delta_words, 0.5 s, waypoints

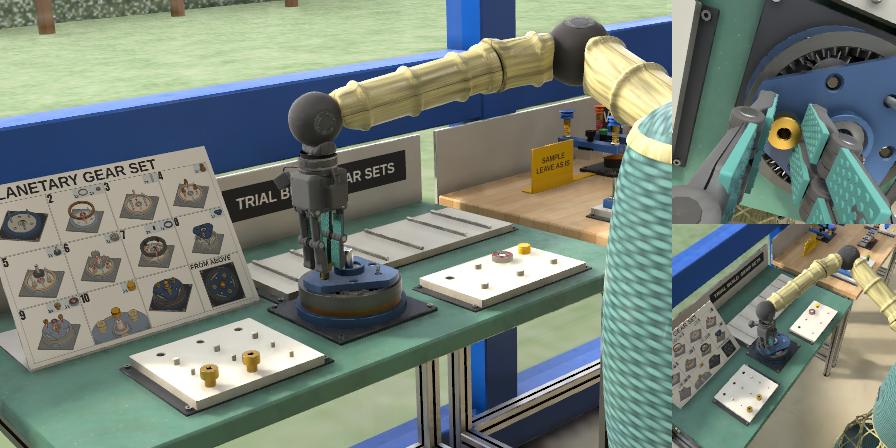R -49 504 1531, 0 100 0, 76 0 65, 22. Camera 615, -2 28 96, 100 6 0

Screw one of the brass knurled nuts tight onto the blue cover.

R down 2 near 1 cw 60 close 10
